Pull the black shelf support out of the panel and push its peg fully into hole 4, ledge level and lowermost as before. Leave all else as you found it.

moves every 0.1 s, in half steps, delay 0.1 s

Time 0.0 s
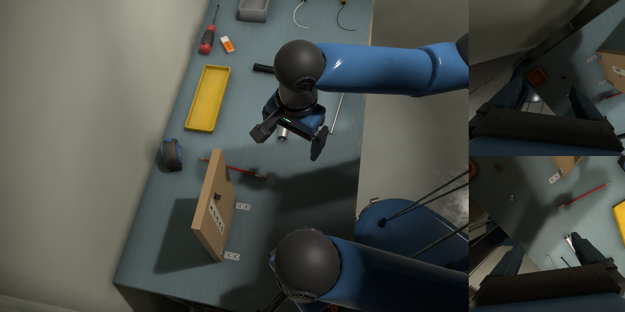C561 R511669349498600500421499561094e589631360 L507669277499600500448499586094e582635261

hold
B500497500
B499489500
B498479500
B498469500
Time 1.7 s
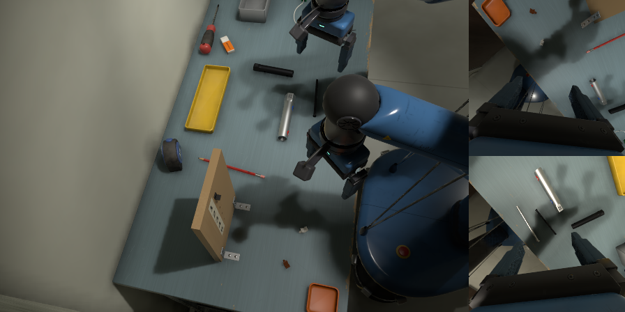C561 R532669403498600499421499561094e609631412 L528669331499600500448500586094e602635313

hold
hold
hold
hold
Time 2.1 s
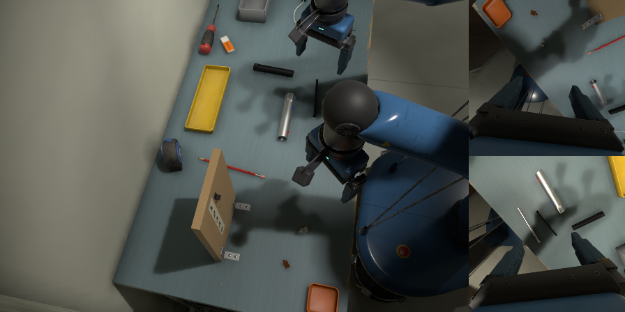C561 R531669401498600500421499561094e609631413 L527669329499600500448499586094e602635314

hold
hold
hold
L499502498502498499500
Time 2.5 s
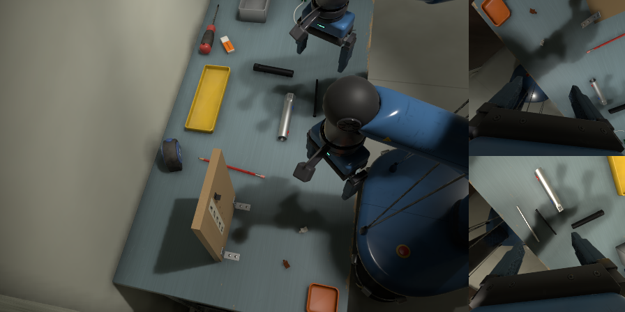C561 R532669402498600500421499561094e609631413 L527669330499600500448499586094e602635314

L500504504504494500500
L502508510507488501500
L505512515509482500500
L504516520513474499500
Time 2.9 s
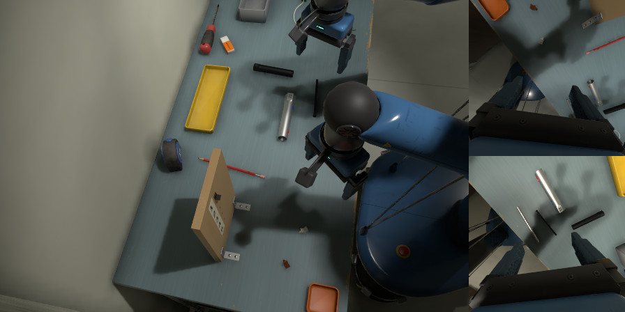C561 R532669402498600500421499561094e609631413 L527671331499600504443496582094e603635314

L503518523517468499500
L503520527523462497500
L503522532526458495500
L503520536528450494500
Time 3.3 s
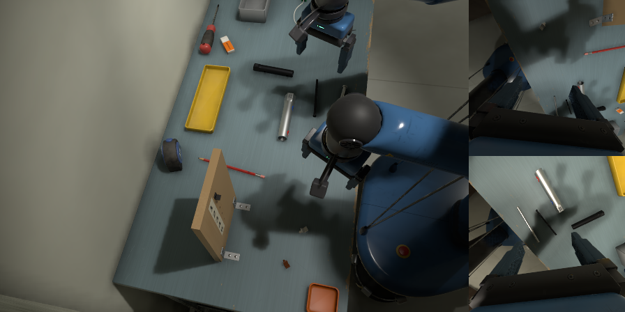C561 R532669402498600500421499561094e609631413 L528675337498598518423487562094e606635313

L502516540533444490500
L499512544537438486500
L496508545539434483500
L492502543541432478500
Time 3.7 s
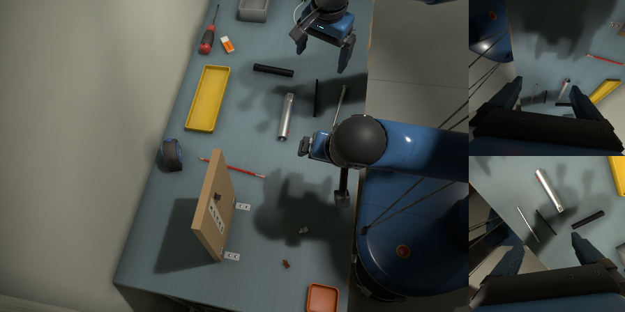C561 R532669402498600500421499561094e609631413 L528679347492591541403484518094e611634313

L487496540545432474500
L483490536546432469500
L480486530545432468500
L478482525547434467500
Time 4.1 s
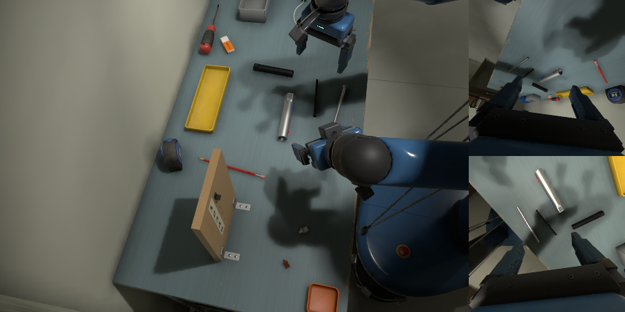C561 R532669402498600500421499561094e609631413 L525677355482576563407508464094e614634313

L474478520548436464500
L471476513549440463500
L467474505551442462500
L462472499552442460500
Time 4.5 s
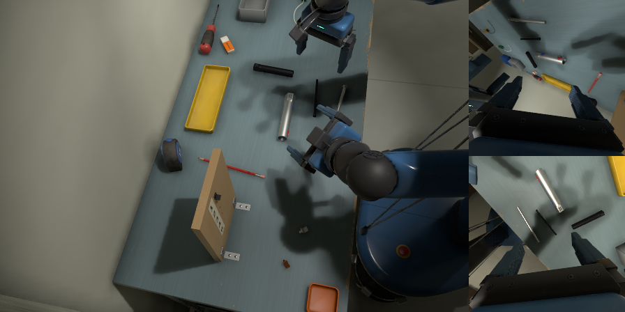C561 R532669402498600500421499561094e609631413 L518673359467556576441550437094e617633313

L460470493554444459500
L460470487556448458500
L459472481559450459500
L458472473559452461500
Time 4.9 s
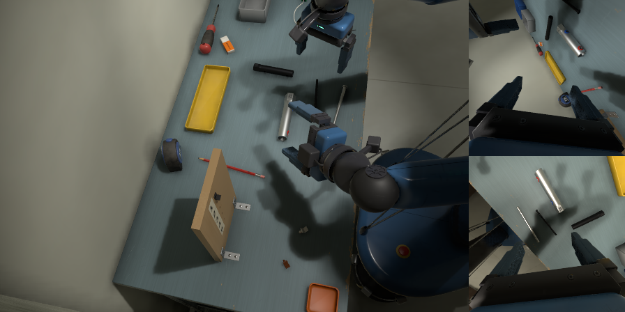C561 R532669402498600500421499561094e609631413 L509666357449537578489587452094e618633314

L458472468561452460500
L456472460563454460500
L457476456564458461500
L457478451567460464500
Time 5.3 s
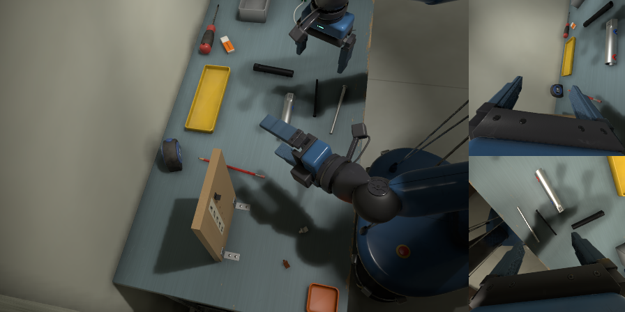C561 R532669402498600500421499561094e609631413 L500660349431520569528596501094e619633315

L458480444568460466500
L461484441568462466500
L466486441568464471500
L468490442563468475500
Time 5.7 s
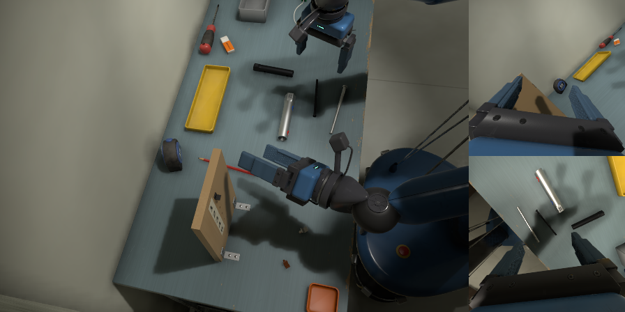C561 R532669402498600500421499561094e609631413 L491656336415507553542570558094e617633316

L472492445556472478500
L478494449551476482500
L483498455546478486500
L485500461541482489500
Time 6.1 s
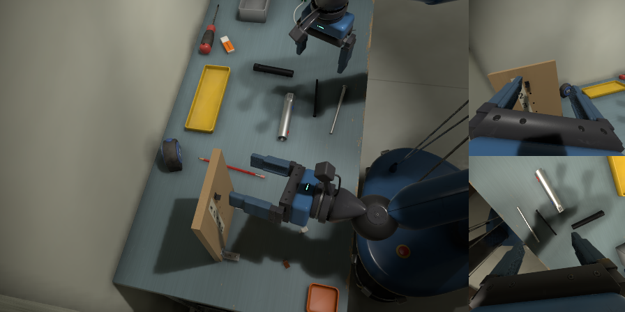C561 R532669402498600500421499561094e609631413 L485655324407502536535531588094e616634316

L488498466535486489500
L491498474527488493500
L493500479520490496500
L496500486514494496500
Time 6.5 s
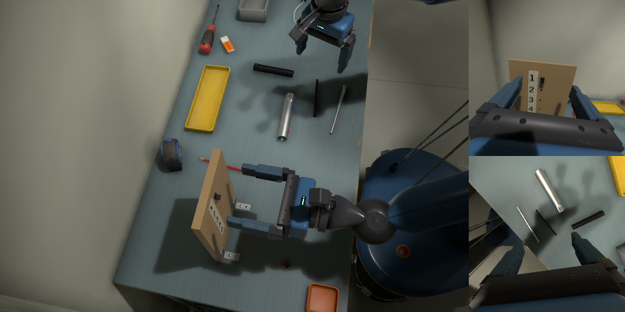C561 R532669402498600500421499561094e609631413 L482655317404500527527506596094e615634316

L496500491508496499500
hold
hold
hold
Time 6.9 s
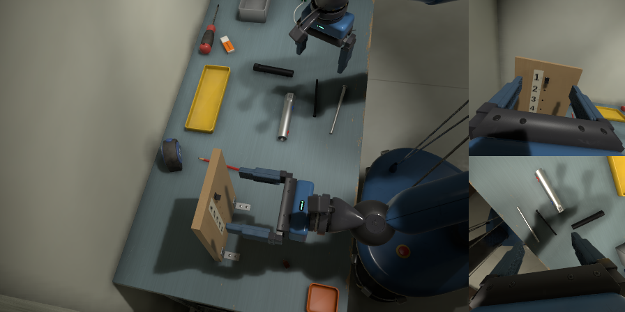C561 R532669402498600500421499561094e609631413 L482655315403500524524500597094e614634316

hold
hold
L501498502
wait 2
L502498499
hold
L500500500500500500460
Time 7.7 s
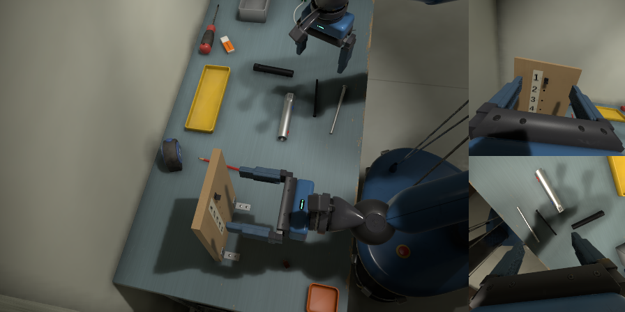C561 R532669402498600500421499561094e609631413 L482655316403500524524500597094e615634316

L494500501500500500460
L488500503500500500460
L480500504
L474502505502500499460
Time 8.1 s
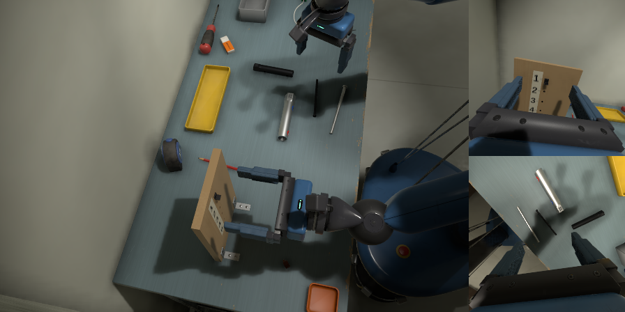C561 R532669402498600500421499561094e609631413 L480655316403500524524500597090e613634316

L472502506501500497460
L476500506499500498462
L486498504
L492500501
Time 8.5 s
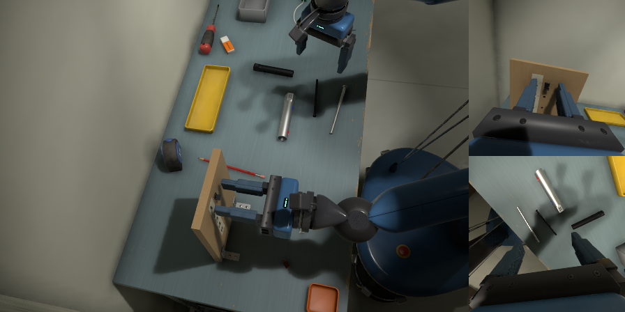C561 R532669402498600500421499561094e609631413 L475655317403501524524500597033e608634314

hold
hold
L500498500500500500477
hold
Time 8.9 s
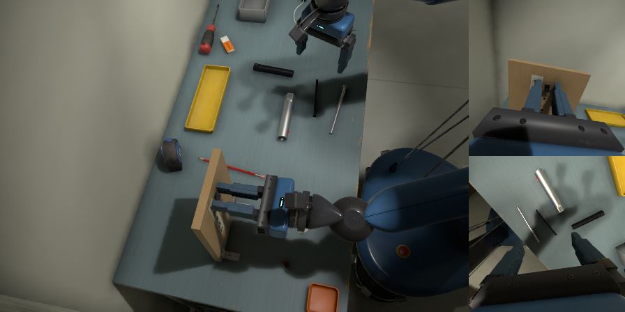C561 R532669402498600500421499561094e609631413 L474655317403501524524500597023e607634314

hold
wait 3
L506500498
L512500497
L520500496
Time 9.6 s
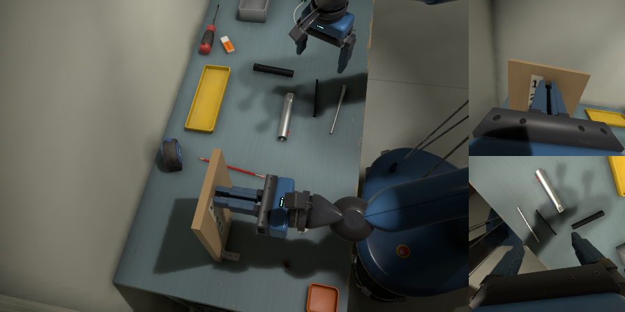C561 R532669402498600500421499561094e609631413 L474655317403501524524500597009e607634314

L525502493
L527512493
L522524495
L512546497
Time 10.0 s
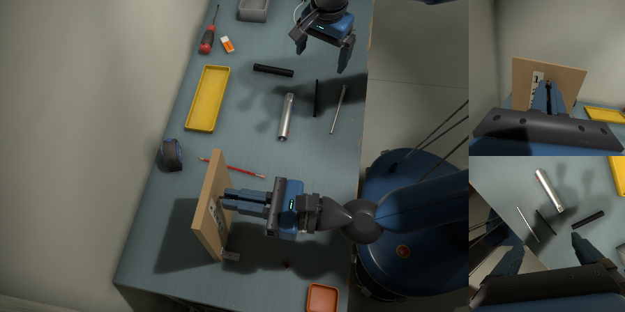C561 R532669402498600500421499561094e609631413 L478656316403501524524500597009e611634315

L504562498
L500570500
L498570501
L494556502
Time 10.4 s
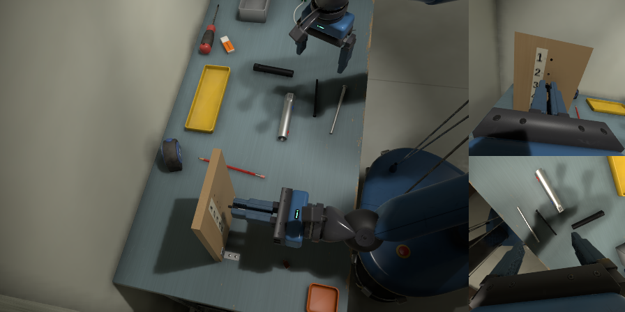C561 R532669402498600500421499561094e609631413 L480669316403500524524500597009e608634315

L491542504
L488526503
L486510504
hold
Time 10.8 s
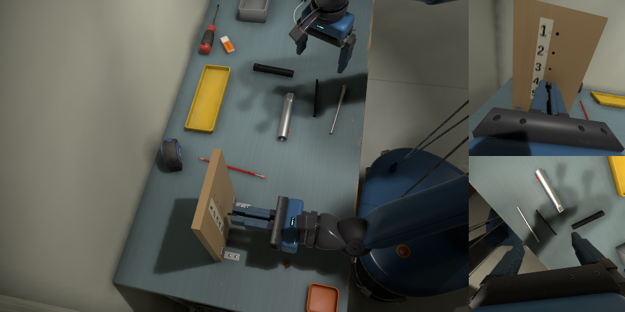C561 R532669402498600500421499561094e609631413 L478679316403500524524500597009e601635313

L498500501
hold
hold
L498498501
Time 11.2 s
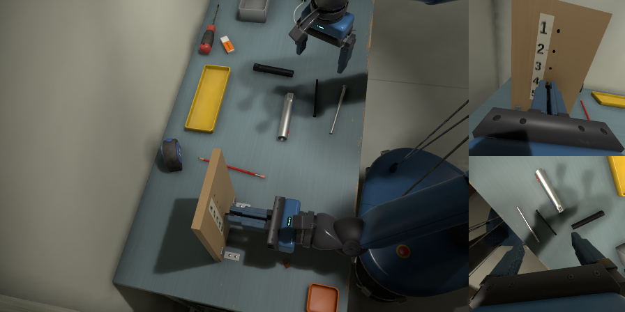C561 R532669402498600500421499561094e609631413 L477679316403501524524500597009e600635313

L494498502
L493500503
L493500503
L492500501
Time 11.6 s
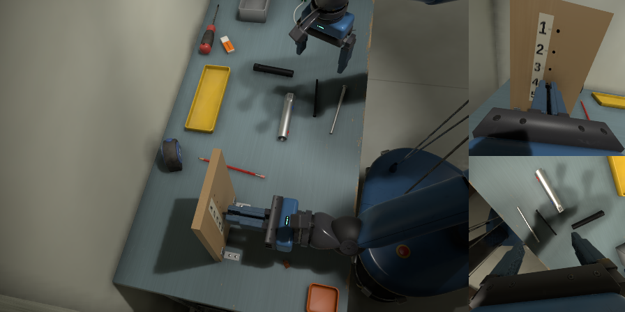C561 R532669402498600500421499561094e609631413 L476679317403501524524500597009e599634313

L490500502
L488498503
L485498505
L482500503
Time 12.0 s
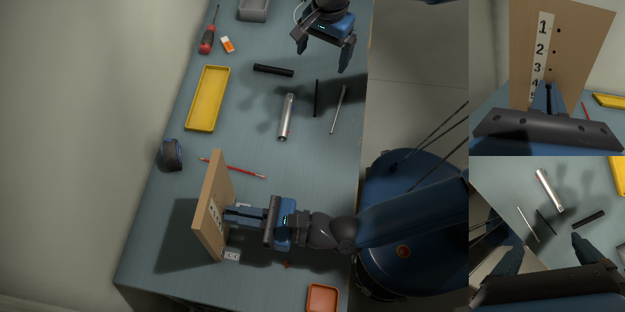C561 R532669402498600500421499561094e609631413 L475679317403501524524500597009e597634313

L482498503
L486498504
hold
hold
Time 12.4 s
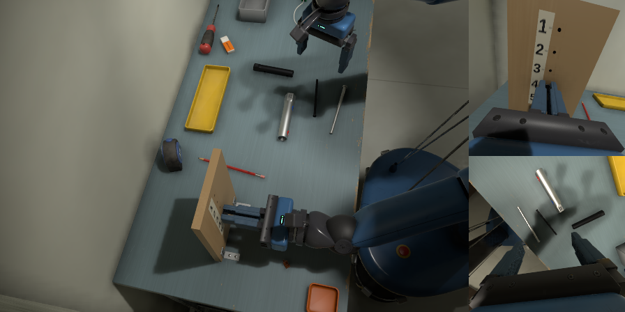C561 R532669402498600500421499561094e609631413 L474679317403501524524500597009e596634313

L492498501
L498498501500500500513
hold
hold
hold
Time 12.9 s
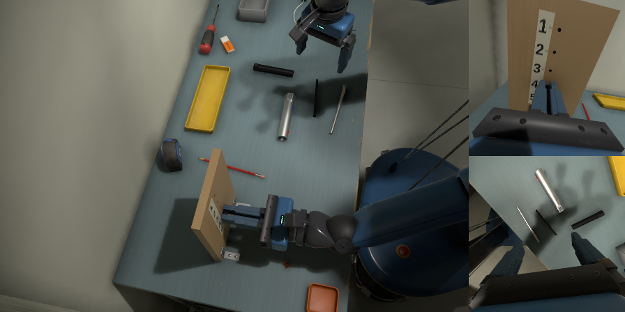C561 R532669402498600500421499561094e609631413 L474679317403501524524500597009e597634313

L498500501
hold
L500500500500500500515
L504500500
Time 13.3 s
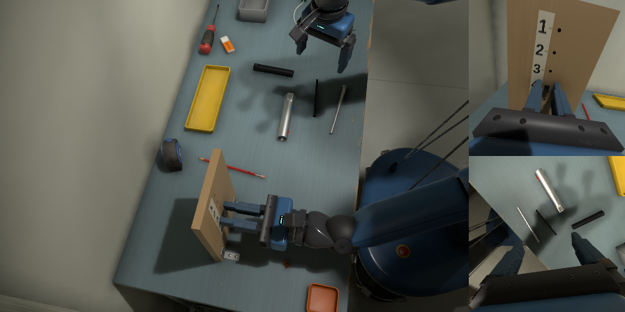C561 R532669402498600500421499561094e609631413 L473679317403501524524500597022e596634313

L513500499500500500530
L524500494
L533498490500500500540
L543494488500500500529
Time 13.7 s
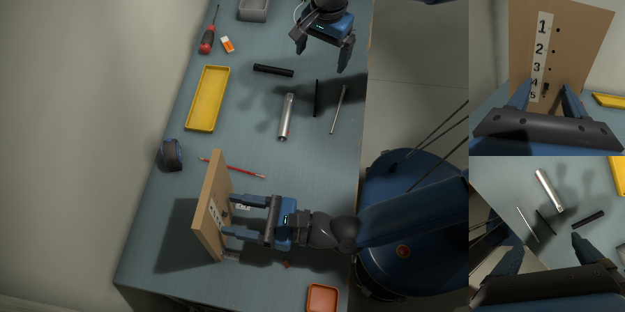C561 R532669402498600500421499561094e609631413 L476679317403501524524500597065e599635313

L549490487
L545490489
L535490491
L525494493
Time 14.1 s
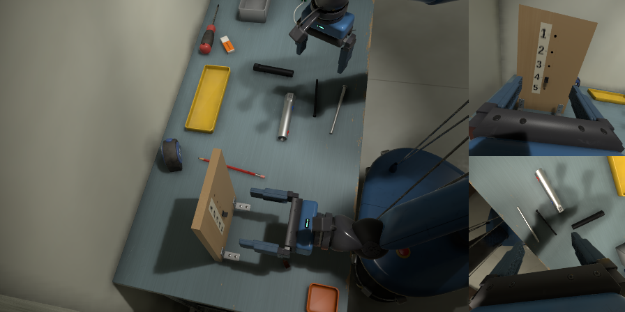C561 R532669402498600500421499561094e609631413 L486678314403501524524500597094e609634315

L514496496
L506496498
hold
hold
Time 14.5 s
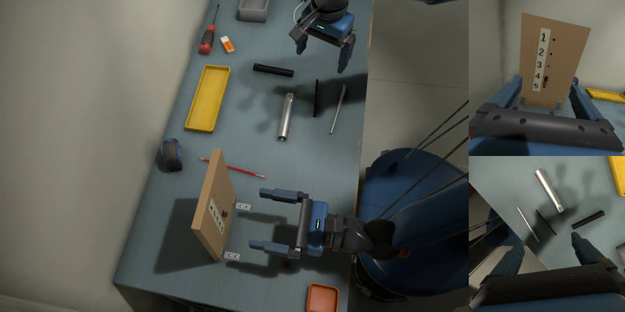C561 R532669402498600500421499561094e609631413 L490676313403501524524500597094e613634316

hold
hold
hold
hold
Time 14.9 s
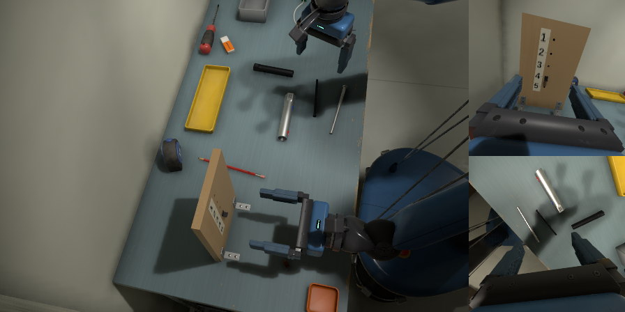C561 R532669402498600500421499561094e609631413 L490676313403501524524500597094e613634316

hold
L500500500
hold
hold
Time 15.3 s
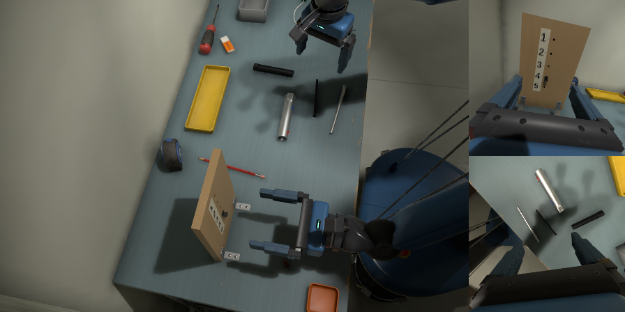C561 R532669402498600500421499561094e609631413 L490676313403501524524500597094e613634316

done
